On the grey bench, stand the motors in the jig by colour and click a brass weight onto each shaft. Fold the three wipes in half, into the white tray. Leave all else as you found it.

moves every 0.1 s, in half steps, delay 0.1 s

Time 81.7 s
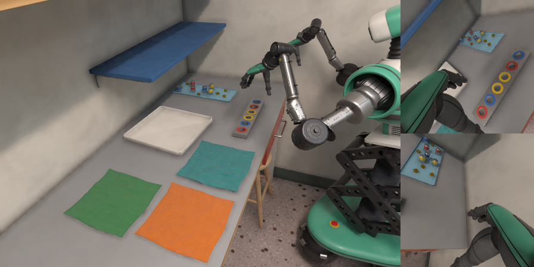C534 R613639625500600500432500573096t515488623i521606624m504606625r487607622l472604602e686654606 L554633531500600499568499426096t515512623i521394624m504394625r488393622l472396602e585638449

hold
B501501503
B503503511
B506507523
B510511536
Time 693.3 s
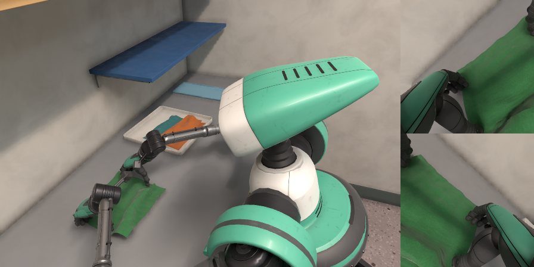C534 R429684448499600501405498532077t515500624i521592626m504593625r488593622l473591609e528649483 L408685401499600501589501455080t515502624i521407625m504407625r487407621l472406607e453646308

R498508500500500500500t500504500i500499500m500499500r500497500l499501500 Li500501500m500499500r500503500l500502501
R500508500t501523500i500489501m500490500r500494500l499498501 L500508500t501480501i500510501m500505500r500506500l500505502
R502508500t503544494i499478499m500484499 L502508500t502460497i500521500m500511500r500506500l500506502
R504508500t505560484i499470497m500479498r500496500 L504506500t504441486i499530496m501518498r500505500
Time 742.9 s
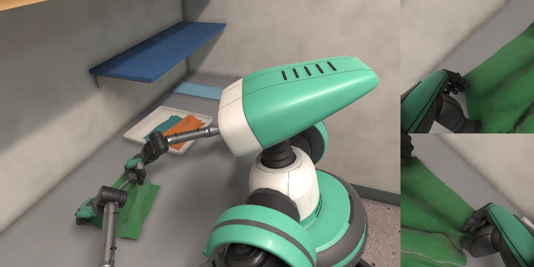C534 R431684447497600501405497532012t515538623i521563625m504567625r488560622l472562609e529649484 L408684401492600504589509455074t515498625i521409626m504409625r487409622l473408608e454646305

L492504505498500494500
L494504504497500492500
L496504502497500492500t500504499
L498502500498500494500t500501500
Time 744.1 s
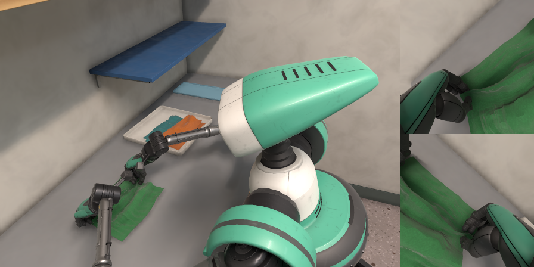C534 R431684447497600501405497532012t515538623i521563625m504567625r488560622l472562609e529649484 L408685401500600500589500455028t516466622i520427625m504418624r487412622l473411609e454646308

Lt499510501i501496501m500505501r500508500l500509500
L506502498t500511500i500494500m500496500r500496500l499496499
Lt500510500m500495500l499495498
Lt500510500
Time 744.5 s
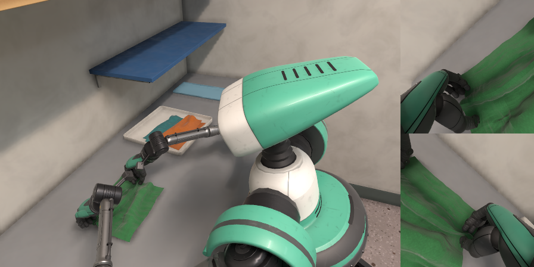C534 R431684447497600501405497532012t515538623i521563625m504567625r488560622l472562609e529649484 L409685401499600501589501455055t515488624i521417626m504418626r487418622l473417611e454646307

L502502500t500507500m500496500r500498500
hold
hold
Lt500493500i500504500m500502500r500504500l500504500
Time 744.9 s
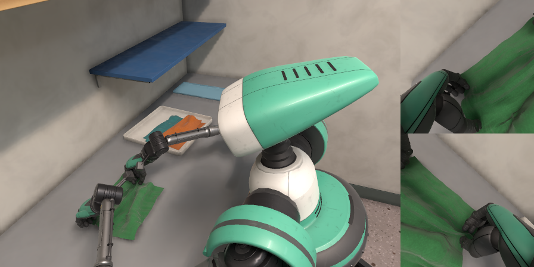C534 R431684447497600501405497532012t515538623i521563625m504567625r488560622l472562609e529649484 L410685401500600500589501455064t515494624i521415625m504415625r487415622l472413609e454646307

Lt501478498i500511499m500506499r500506500l500506500
Lt503459492i499520497m500511498
Lt505446480i499528493m500518496r500505500l500505500
Lt504461484i499523494m500517497r500509500l500508500
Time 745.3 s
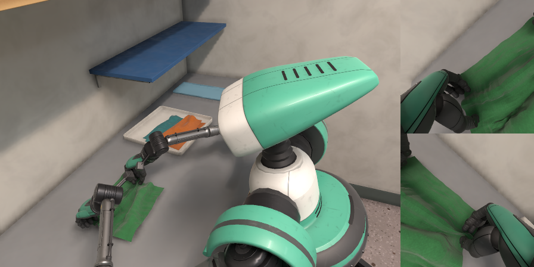C534 R431684447497600501405497532012t515538623i521563625m504567625r488560622l472562609e529649484 L410686401500600500589500455024t516467621i521431623m504423624r487421622l472419609e454646307

L500500500t501486494i500514497m500514498r500513500l500512500
Lt500499502i500511499m500507501r500512500l500511500
Lt499505503i500506499m500501501r500505500l500505500
Lt498519507i500495501m500493502r500494500l500495500
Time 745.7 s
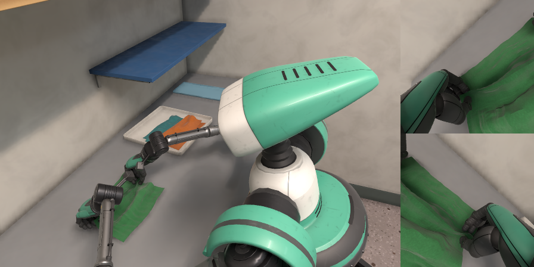C534 R431684447497600501405497532012t515538623i521563625m504567625r488560622l472562609e529649484 L410685401500600501589501455000t518451616i521439624m504437623r487434622l472432609e454646307

Lt498531508i500485502m500486502r500488500l500488500
L500500500t498530506i501483502m500486502r500488500l500488500
Li501486501m500489501
Lt499510501i501490501m500493501
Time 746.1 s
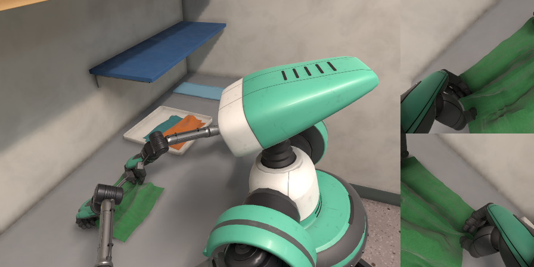C534 R431684447497600501405497532012t515538623i521563625m504567625r488560622l472562609e529649484 L410685400500600500589501455039t515480624i521426625m504424625r487423622l472420610e454646307

Lt500506500i500496500m500495500
Li499500500
L500502500t500504500
Lt500500501i500502500r500502500l501501500
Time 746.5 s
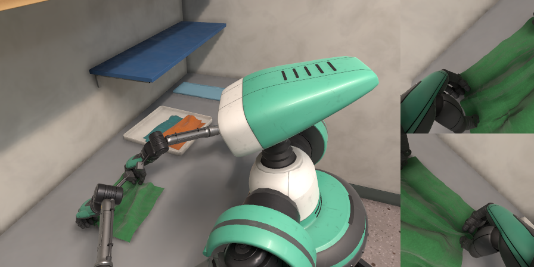C534 R431684447497600501405497532012t515538623i521563625m504567625r488560622l472562609e529649484 L410685401500600500589501455051t515486624i521421625m504419625r487421622l472419609e454646307

Lt500495500i500503500m500501500r500504500l501504500
Lt502472494i500514498m500507499
Lt505454483i499524494m500513497l500503500
Lt506451476i499527491m500517496r500504500l500504500
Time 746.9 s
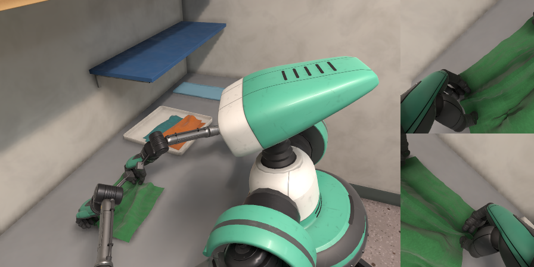C534 R431684447497600501405497532012t515538623i521563625m504567625r488560622l472562609e529649484 L410686400500600500589500455017t516461619i520434623m504425624r487425622l473423609e454646307

L500500500t504472486i500519494m500514497r500508500l500507500
Lt501489496i500513496m500509499r500509500l500509500
Lt500497501i500510498m500502501r500505500l500505500
Lt498514507i500501500m500496502r500499500l500499500
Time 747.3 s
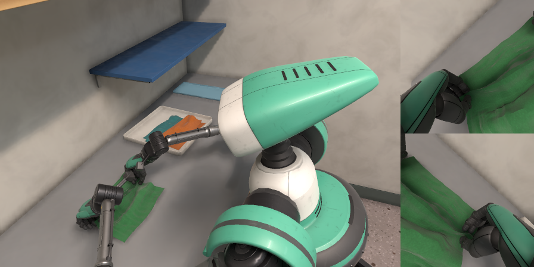C534 R431684447497600501405497532012t515538623i521563625m504567625r488560622l472562609e529649484 L410685400500600500589501455000t518448615i520437624m504437622r487433622l473431609e454646307

L500502500t497528510i500493502m500492503r500494500l500494500
Lt497531509i501490502m500492503
Lm500495501
Lt500511501i501492501m500496501
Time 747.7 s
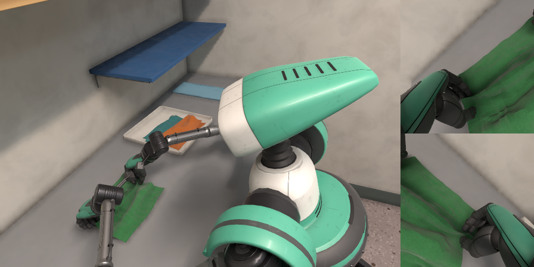C534 R431684447497600501405497532012t515538623i521563625m504567625r488560622l472562609e529649484 L410685400499600501589501455030t515475624i521430625m504430625r487428622l473426609e454646307

L500502500t500507500i500495500m500497500
Lt500506500i500496500m500497500
Lt500505500
Lt500501501i500499500m500500501r500502500l500501500
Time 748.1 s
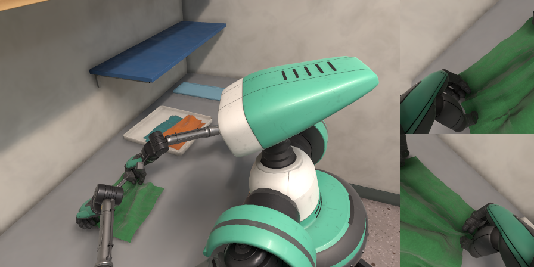C534 R431684447497600501405497532012t515538623i521563625m504567625r488560622l472562609e529649484 L410685400500600500589501455039t515480624i521426625m504427625r487427622l473425609e454646307

Lt500495500i500503500m500501500r500504500l500504500
Lt502474493i499514497m500507498
Lt505455481i499525493m501513496r500503500l500504500
Lt506453474i499527490m501516495r500504500l500504500
L500500500500500502500t504474485i500517493r500506500l500505500
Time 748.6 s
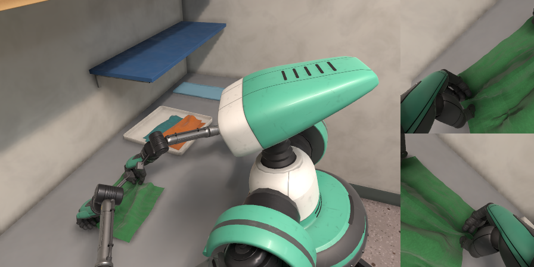C534 R431684447497600501405497532012t515538623i521563625m504567625r488560622l472562609e529649484 L410686400500600500589500455000t517452617i521440622m504436623r487432622l473430609e454646307

L502500500t502485493i500515495m500506499r500506500l500506500
Lt501492498i499512497m500503501r500505500l500505500
Lt500498501i499509498m500502501r500504500l500505500
Lt499504503i499507499m500501501r500504500l500504500
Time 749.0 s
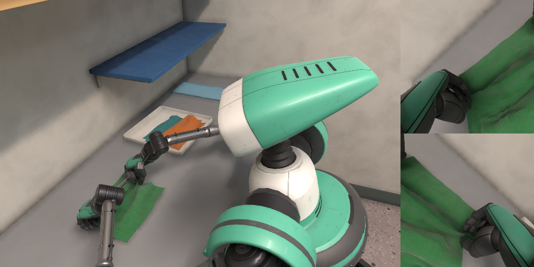C534 R431684447497600501405497532012t515538623i521563625m504567625r488560622l472562609e529649484 L410685400499600501589501455000t517449617i521438624m505440623r487438622l472437610e454646306

Lt499508504i500505499m500500501r500504500l500504500
Lt499510505i500504500
Lt499508504i500502500
Lt499506503m500500501r500501500l500501500
